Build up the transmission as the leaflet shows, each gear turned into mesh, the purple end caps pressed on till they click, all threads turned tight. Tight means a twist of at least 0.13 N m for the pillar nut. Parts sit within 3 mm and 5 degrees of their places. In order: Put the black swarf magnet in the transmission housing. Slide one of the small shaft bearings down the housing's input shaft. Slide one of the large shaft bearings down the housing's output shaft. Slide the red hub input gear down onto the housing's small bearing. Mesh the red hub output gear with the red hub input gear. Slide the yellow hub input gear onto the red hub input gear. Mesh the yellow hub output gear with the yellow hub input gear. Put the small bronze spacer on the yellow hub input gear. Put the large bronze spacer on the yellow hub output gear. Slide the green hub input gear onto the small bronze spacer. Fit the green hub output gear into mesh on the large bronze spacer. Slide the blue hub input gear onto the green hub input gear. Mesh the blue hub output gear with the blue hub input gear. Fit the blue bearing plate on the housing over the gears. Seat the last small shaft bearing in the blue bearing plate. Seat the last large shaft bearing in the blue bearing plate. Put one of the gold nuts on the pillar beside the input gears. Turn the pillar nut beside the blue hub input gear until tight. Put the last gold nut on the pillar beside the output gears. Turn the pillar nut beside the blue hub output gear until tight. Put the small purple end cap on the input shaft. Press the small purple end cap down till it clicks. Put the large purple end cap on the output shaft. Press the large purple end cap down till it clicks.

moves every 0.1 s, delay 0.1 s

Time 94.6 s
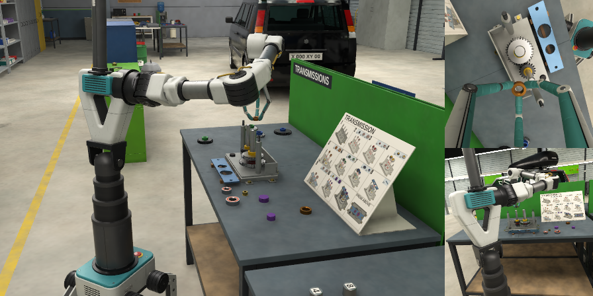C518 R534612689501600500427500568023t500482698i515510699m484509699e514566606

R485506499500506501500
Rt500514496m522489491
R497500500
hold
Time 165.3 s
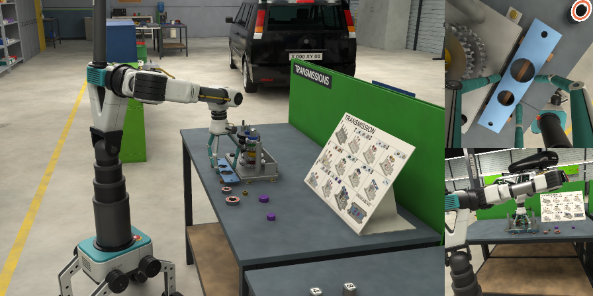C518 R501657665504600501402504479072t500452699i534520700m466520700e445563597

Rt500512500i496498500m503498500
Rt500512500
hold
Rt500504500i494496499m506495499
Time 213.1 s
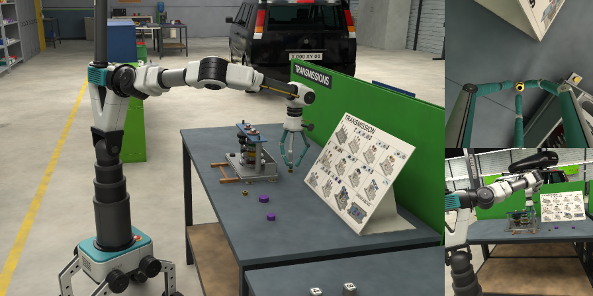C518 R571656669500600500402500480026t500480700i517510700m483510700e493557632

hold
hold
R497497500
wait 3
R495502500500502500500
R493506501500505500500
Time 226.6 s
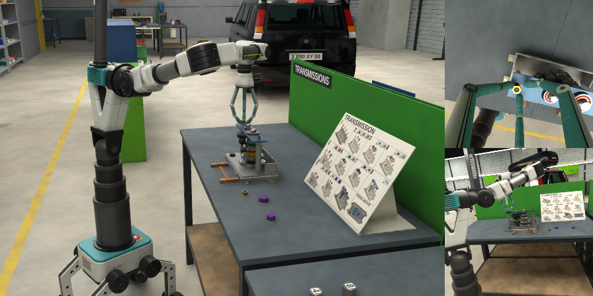C518 R525620707500600500504500400023t500482699i516509700m485510699e485544628

R498499500500429500500
R498499500500429500500t500503499
R498499500500428500500
R499499499500429500500t500499500i497499500m501498500e504518497
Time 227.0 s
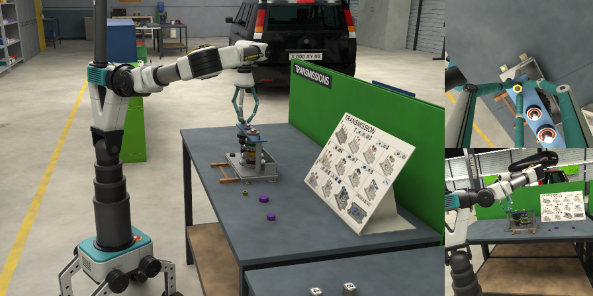C518 R524620707500600500575500433023t500482699i516509700m485510699e486548627

R499499500500429500500t500498501i495498500m503497500
R499499500501433500500i495498500m503497500
R499498500500451500500i495497500m503497501
R498498500500472500500i500499499m503498500
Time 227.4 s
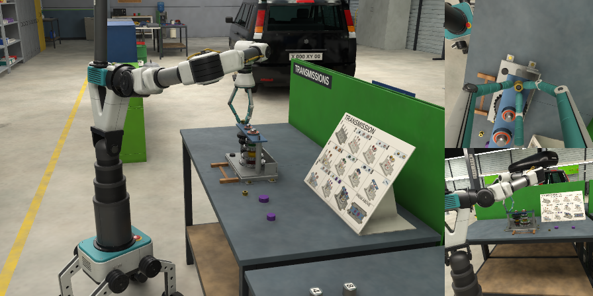C518 R525620707500600500600500505019t500481700i512508700m488508699e487552627

Rm504497500
Ri501498499m505497500
hold
Rt500502499i499497499m502499499
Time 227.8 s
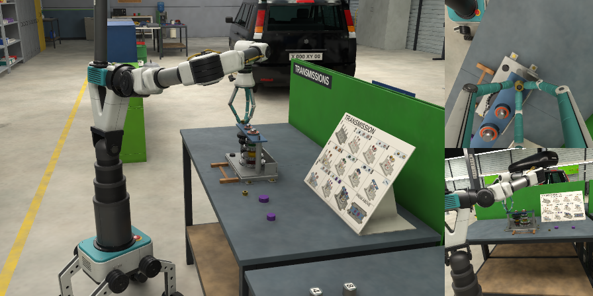C518 R525620707500600500598500521017t500481700i513509700m492505700e487553627

Rt500506498i493494497m507496496
Rt500509498i489492496m510494495
Rt500505499i492493497m508496497
Rt500498500i498497499m502499499
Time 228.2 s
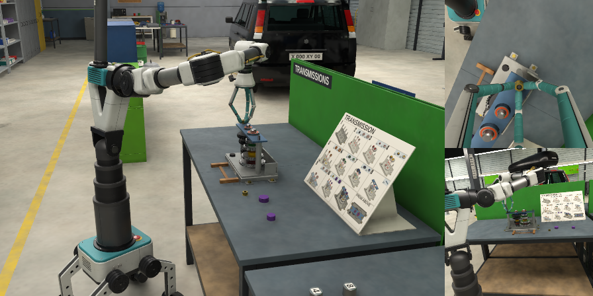C518 R525621707500600500598500521012t500486698i512509699m493504699e487553627

hold
R497496501
R497494501
R498491501
R498489500
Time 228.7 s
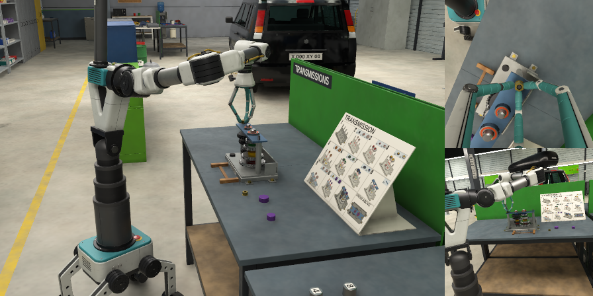C518 R525620707500600500598500521015t500483698i512509699m491504699e487553627

R498487500
R497487500
R498489501
R498493501m501500500
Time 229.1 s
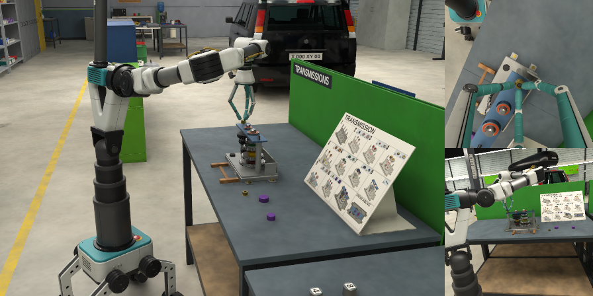C518 R525617707500600500598500521011t500483698i511506698m494503698e487551627

Rt500497501i502501501m498502501
Rt500502501i498499501m501499501
Rt500502501m502499501
Rt500504501
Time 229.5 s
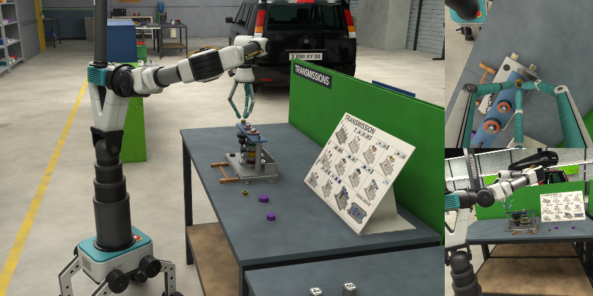C518 R524615707500600500598500521012t500482699i511506699m494504699e487550627

Rt500499500i505503500m491505500
Rt500495500i509505500m487508500
hold
hold
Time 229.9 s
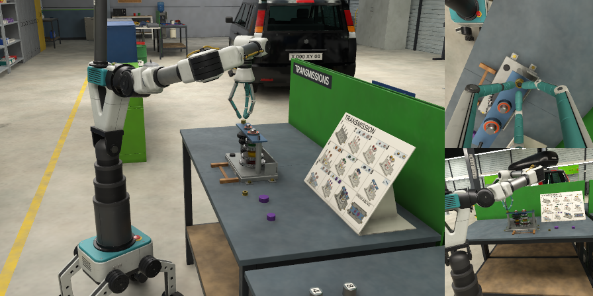C518 R524615707500600500598500521018t500483699i513508699m488507699e487550627

Rt500499500
Rm499500500
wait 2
R499503500
R499507500
R499511500
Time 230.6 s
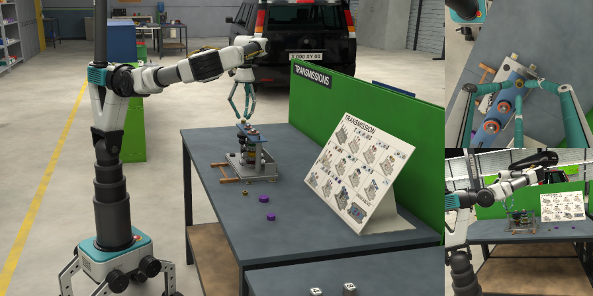C518 R524616707500600500598500521028t500480700i517510699m482510699e487550627

R498512500
R498509500
hold
hold
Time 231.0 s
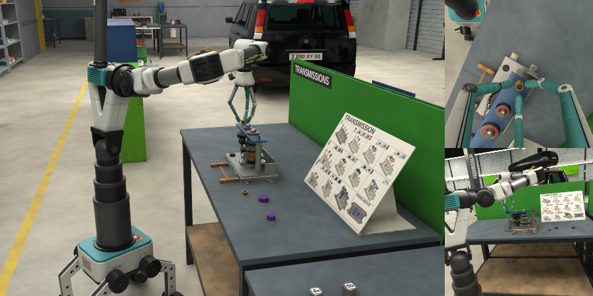C518 R524620707500600500598500521028t500480700i517510699m482510699e487552627

hold
hold
R499499500500485500500t500503499i497498499m503498499
R499498500500470500500t500508498i491494497m510495497
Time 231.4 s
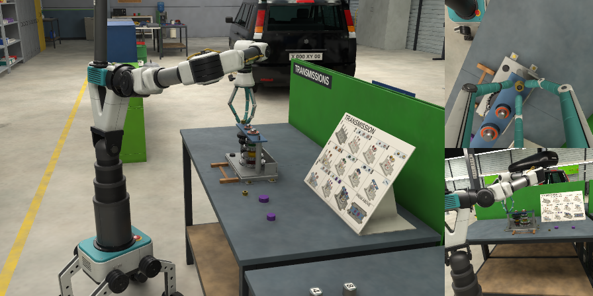C518 R524620707500600500598500521027t500480699i517510699m482510699e487552627

R499498500500458500500t500504500i497498500m503498500
R498498500500456500500t500502501i502501501m502499501
R498498500500468500500t500502501m500500502
R498499500500482500500t500504500m503498501
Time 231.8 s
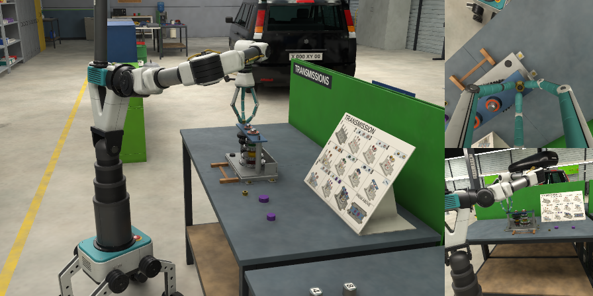C518 R525620707500600500580500561019t500485699i516510699m487507699e487553627

Rt500505500m504498500
Rt500500501m504497500
Rt500499500m504497500
Rt500504499i496497499m504498499
R498498501500512500500t500509497i491494497m509495496
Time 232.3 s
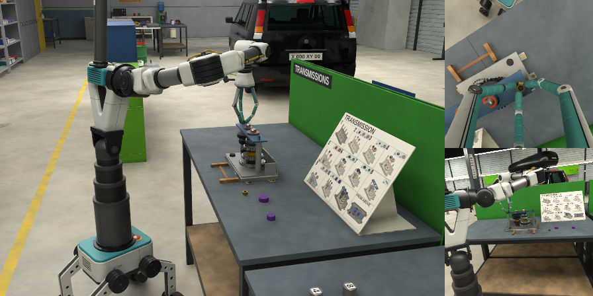C518 R525620707500600500573500568016t500487700i517510700m491505700e487553627

R498498501500534500500t500511496i489493496m511494495
R498498501500555499500t500511496i487493495m513492494
R498498501500568499500t500513495i484493494m515490492e499501498
R499498501500572499500t500515495i482492494m517489492
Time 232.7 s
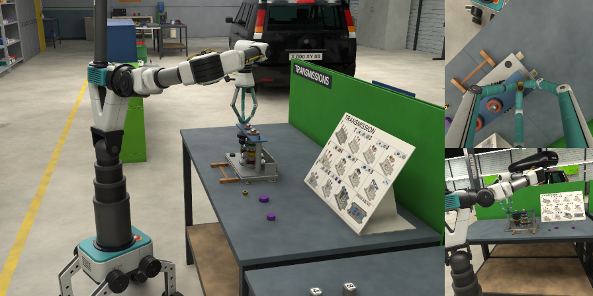C518 R524620707499600500589501545012t500489699i516508699m493505699e487552627

R500498501500573499500t500517494i480491493m519488491
R500498501500573499500t500519492i477490491m521487489
R501498501500573499500t500520492i477491491m522486489
R502498501501573499500m522487489
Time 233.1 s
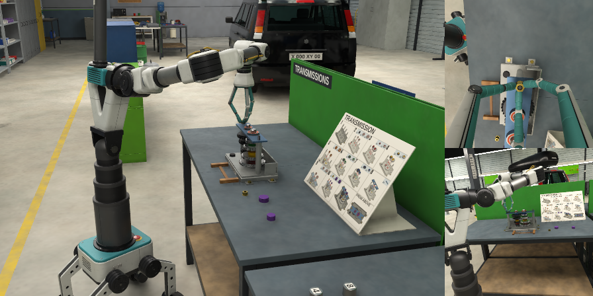C518 R524620707500600499594500466011t500488699i515507699m493504699e487551627

R502498500501574499500
R503498500500574499500
R503498499500574499500
R503498499499573499500e496490500
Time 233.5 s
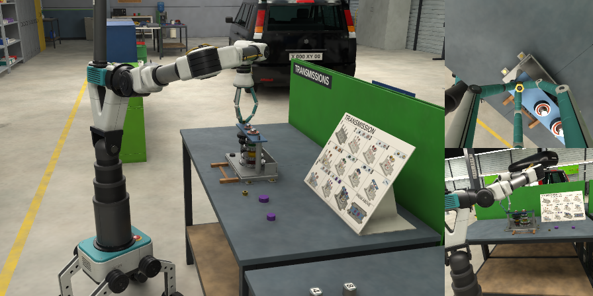C518 R523620708499600500539501408011t500488699i513507698m492503699e485548627

R503498498500573499500i482491492m524489489
R502498497499573499500
R502498496499574499500i484489493m525491489
R501498496499574500500
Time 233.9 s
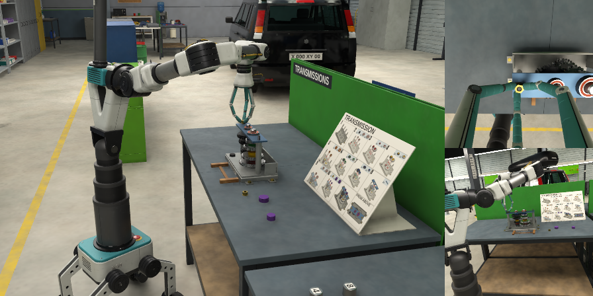C518 R524620708499600501459500409011t500488699i510509698m489501699e484544628

R501498496499574500500i486487493m527492488
R501498496499573500500
R500498496499573499500
R499498496499573499500t499520492i487486493
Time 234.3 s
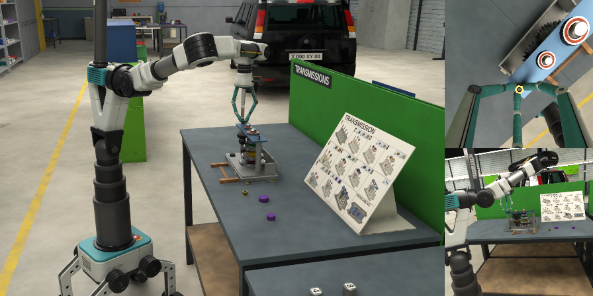C518 R524620708499600501405499468011t500489699i510509698m489502699e482537629

R499498496499573499500
R499498496499573500500
R498498496499573500500t499518493i486484493
R498498497500573500500t499518493i485483492
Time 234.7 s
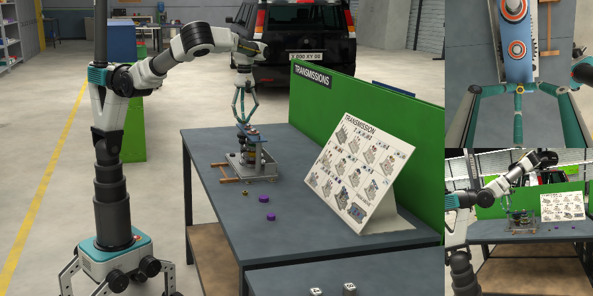C518 R525621708500600500412500548011t500490698i511510698m489504700e479528633

R497498497500573500500t499517494e490474516
R497498497500573500500t499517494
R497498498499574501500t498517493i481485491m526485487
R497498498499561500500t499508497i490493496m513492495
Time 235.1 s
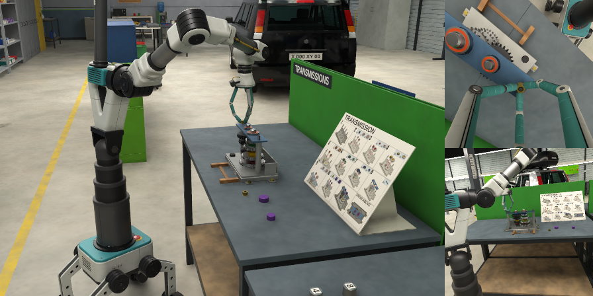C518 R525621708500600501475499597011t500491698i514508699m492507699e475519638

R497498499500539500500t500499500i499501500m499499500
R497498500500518500500t500499500i499501500m498499500
Rt500498500i500501500m498500500
R498499500t500498500i501501500m498500500
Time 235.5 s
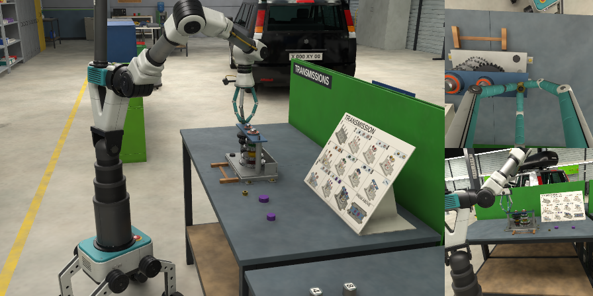C518 R525620707500600500529500596015t500489699i516509699m490508700e472512643

Rt500497500i502502500m498500500
Rt500494500i503502500m494502500
Rt500494501
Ri500499500m497501500
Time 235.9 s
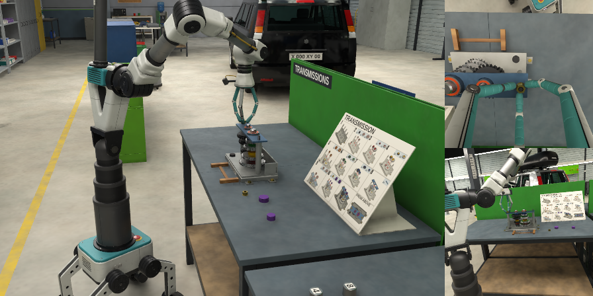C518 R524621707500600500530500595021t500485699i518511699m487509700e472511644

hold
Rt500499500i498498500
hold
R499499500500488500500
R499499500500467500500
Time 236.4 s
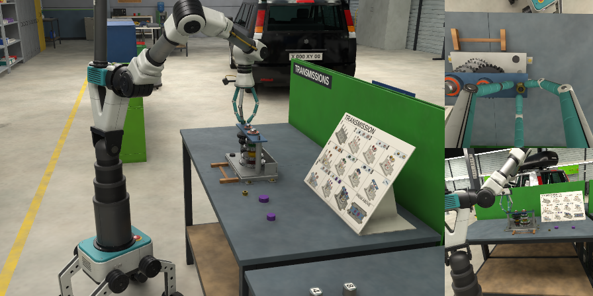C518 R524621707500600500530500595026t500481699i517510699m483510700e472511644

R499499500500446500500
R499499500500434500500
R499499500500430499500
R498499500500429499500
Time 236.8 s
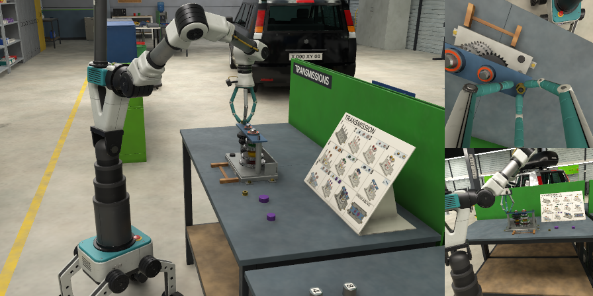C518 R525621707499600500483500599026t500481699i517509699m483510700e475517639

R498499500500429500500
R498498500500429500500
R499498501500429500500
R498499501500429500500
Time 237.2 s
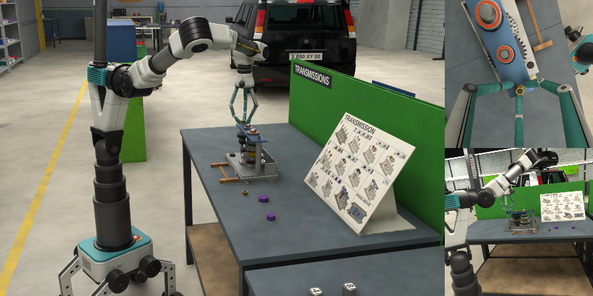C518 R525621707500600500417500556026t500481699i517509699m483510700e478527633

R498499500500429500500
R498499500500429500500
R499498500500429500500
R499498500500429499500
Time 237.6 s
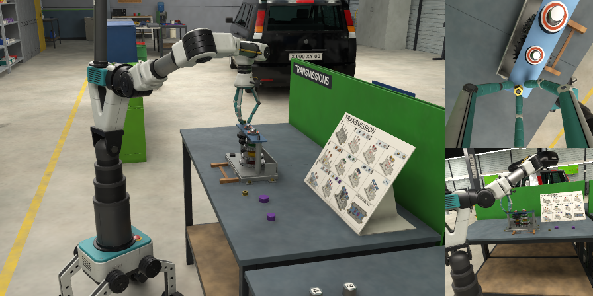C518 R524621707500600500405500470026t500481699i517509699m483510700e482537629

R498498500500429499500
R498499500500429500500
R498499500500428500500
R499499501500428500500
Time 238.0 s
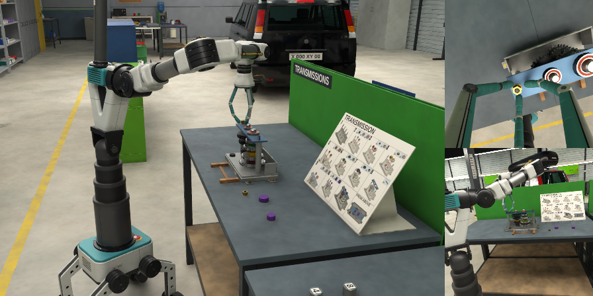C518 R524621707500600500456500410026t500481699i517509699m483510700e484543628

R499499501500429500500
R499498500500429500500
R498499500500429500500
R498499500500429500500e504518496
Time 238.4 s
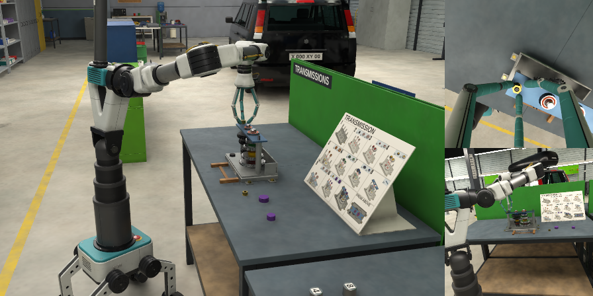C518 R525621707500600500525500403026t500481699i517509699m483510700e485547627

R498499500500429500500
R499498500500429500500
R499498501500428500500t500505500i497498500m505497499
R499498501500428500500
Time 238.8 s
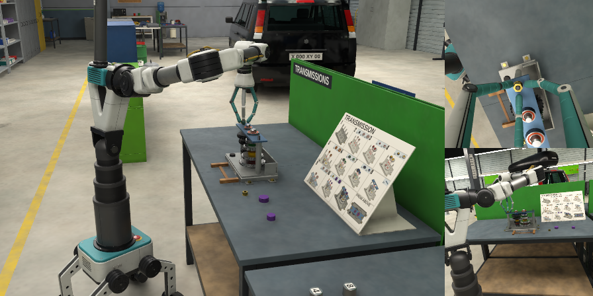C518 R524621707500600500587500450026t500480699i517509699m483510700e486551627

R498498500500440500500t500505500i496498500m504497500
R498499500500462500500t500499500i496498501m503498501
Ri501500500m503498500
Rm505497500
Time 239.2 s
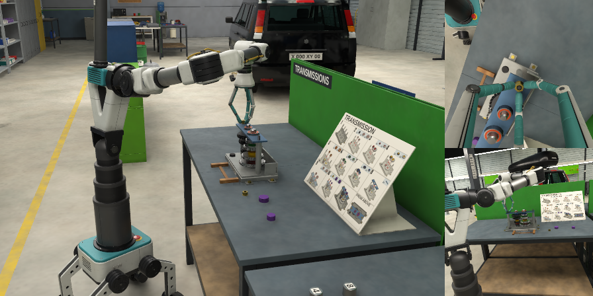C518 R525621707500600500598500518017t500485700i514510700m488507700e487552627

Rt500499500i501499499m505497500
Rt500501500i499498500m501499500
Rt500508498i490493497m509495496
Rt500515495i481489493m517490492
